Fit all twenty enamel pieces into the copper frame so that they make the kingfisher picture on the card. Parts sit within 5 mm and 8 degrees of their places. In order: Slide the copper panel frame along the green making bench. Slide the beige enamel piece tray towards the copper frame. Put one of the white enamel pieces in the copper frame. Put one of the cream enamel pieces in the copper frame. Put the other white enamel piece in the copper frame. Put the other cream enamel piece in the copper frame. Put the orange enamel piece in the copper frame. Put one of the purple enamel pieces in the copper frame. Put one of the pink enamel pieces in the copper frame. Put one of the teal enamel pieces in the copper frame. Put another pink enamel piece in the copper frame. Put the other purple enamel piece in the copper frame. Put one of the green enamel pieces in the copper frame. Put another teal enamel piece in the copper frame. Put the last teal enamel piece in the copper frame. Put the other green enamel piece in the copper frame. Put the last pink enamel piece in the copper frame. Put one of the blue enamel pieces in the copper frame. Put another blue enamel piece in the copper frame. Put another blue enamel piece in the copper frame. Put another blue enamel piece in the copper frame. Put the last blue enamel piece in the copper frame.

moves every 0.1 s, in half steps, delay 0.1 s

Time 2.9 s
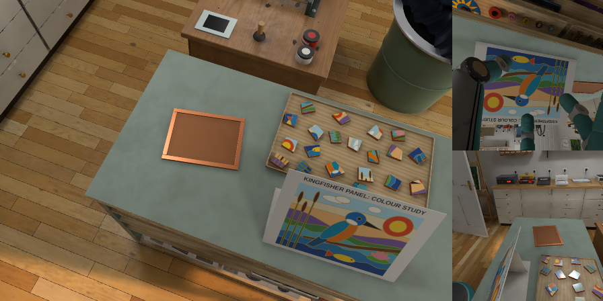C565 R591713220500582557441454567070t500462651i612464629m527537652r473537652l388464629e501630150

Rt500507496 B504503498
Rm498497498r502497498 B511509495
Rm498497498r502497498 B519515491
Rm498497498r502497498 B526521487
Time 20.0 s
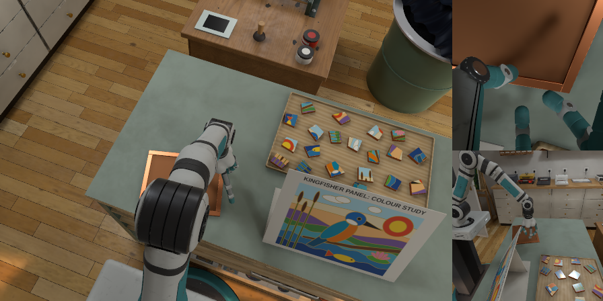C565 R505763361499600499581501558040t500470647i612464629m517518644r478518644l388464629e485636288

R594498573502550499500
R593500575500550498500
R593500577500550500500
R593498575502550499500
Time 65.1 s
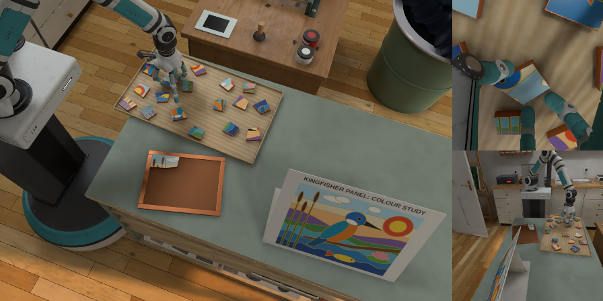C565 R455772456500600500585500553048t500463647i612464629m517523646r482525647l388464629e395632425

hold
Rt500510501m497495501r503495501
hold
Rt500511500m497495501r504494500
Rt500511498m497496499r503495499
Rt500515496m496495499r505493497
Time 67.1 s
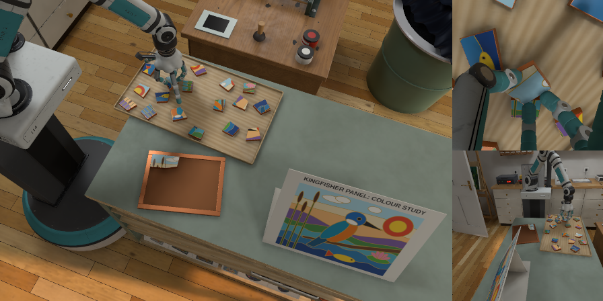C565 R457765448500600500579500561033t500476647i612464629m513520649r486522649l388464629e392628419

R525496374500466500500
R524498370498464500500
R524498372498464500500
R524498372498464500500
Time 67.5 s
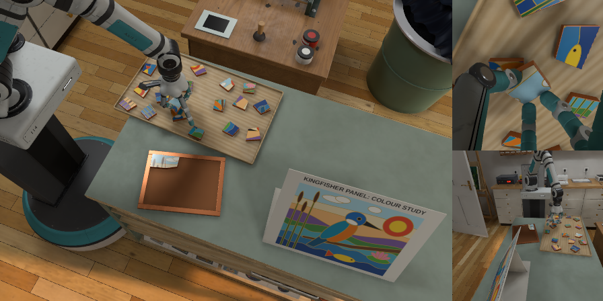C565 R463764417500600501558500581033t500476647i612464629m513520649r486522649l388464629e395627404

R526498371498464500500
R526500372498464500500
R525502374498464500500
R523504384498466500500
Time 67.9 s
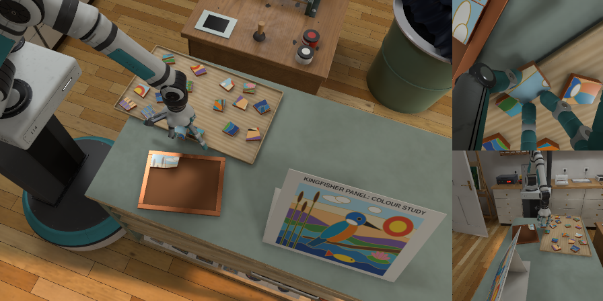C565 R468764393500600501537500593033t500476647i612464629m513520649r486522649l388464629e397628394

R519506400498472500500
R512508429499480498500
R507508454499488498500
R501504478498494500500
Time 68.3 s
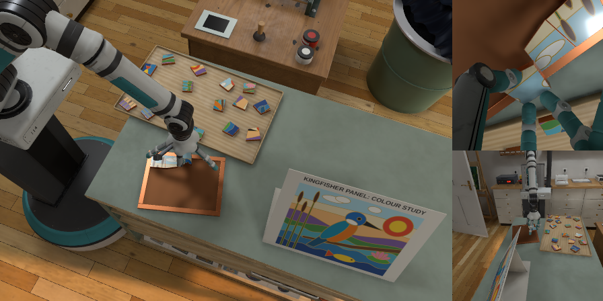C565 R473766370500600500515500599033t500476647i612464629m513520649r486522649l388464629e401633384

hold
hold
hold
R500500498504498499500
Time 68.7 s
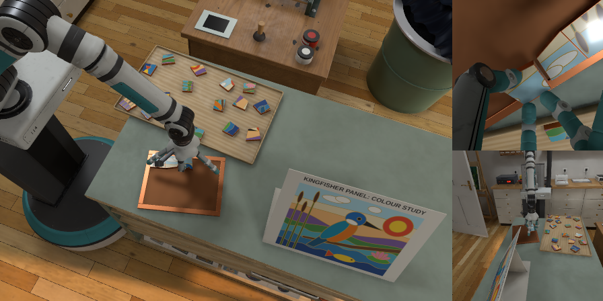C565 R473767368500600500514500599033t500476647i612464629m513520649r486522649l388464629e402633383

R501504494509496498500
R499510494
R497512497
R492508500
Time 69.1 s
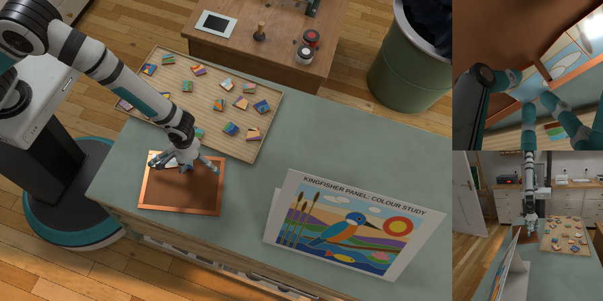C565 R474768368501600503512496599033t500476647i612464629m513520649r486522649l388464629e402634382

R487504501
R492506500
R496508501
R497506505
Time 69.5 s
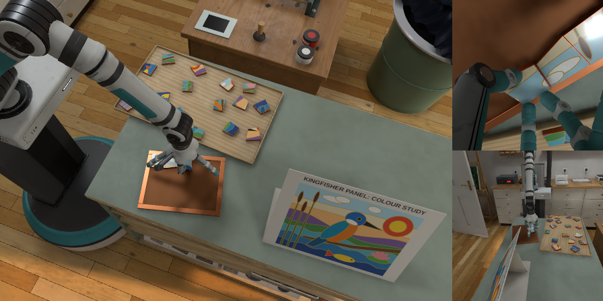C565 R473770368501600503512497599033t500476647i612464629m512520649r486522649l388464629e403634382

R498500508
R499498506
hold
R498496501502500500500
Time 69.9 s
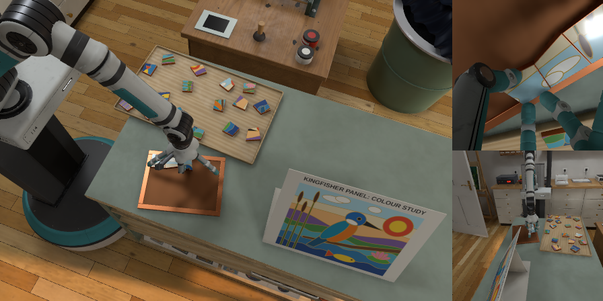C565 R473771369501600503512497599033t500476648i612464629m512520649r485521649l388464629e403635382

hold
hold
Rt500490499m504505500r498502500
Rt500493498r497504501
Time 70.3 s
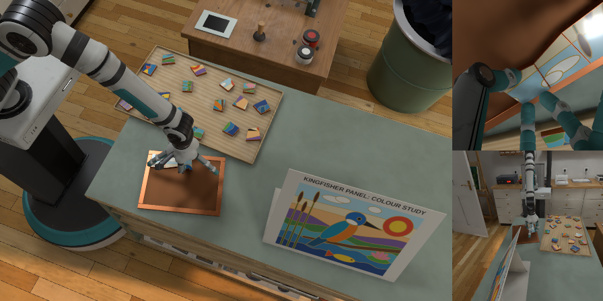C565 R473771369500600504512496599033t500475648i612464629m512520648r485521649l388464629e403635382

R498498500t500493498m503505500r496506501
Rt500493500m503505499r498504500
Rt500497501m504504499r499501499
Rt500499501m505504499r500500498
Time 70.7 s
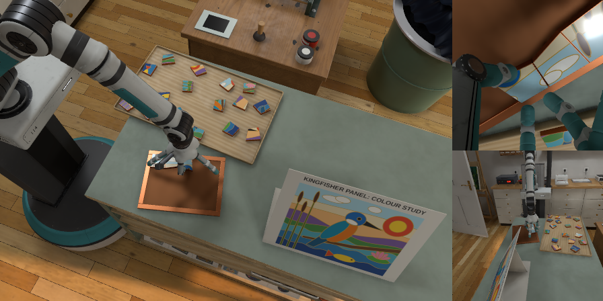C565 R473771370500600504512496599046t500467646i612464629m515524648r482525649l388464629e403635382

Rt500502501m505504500
Rt500502500m503503500
Rr500500499
hold
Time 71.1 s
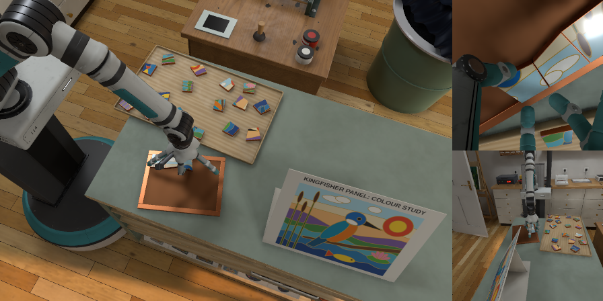C565 R473771369500600504512496599050t500467647i612464629m521529647r482525647l388464629e403635382

hold
R497488497
R498478500
R503470513500496500500
R511468531500490500500
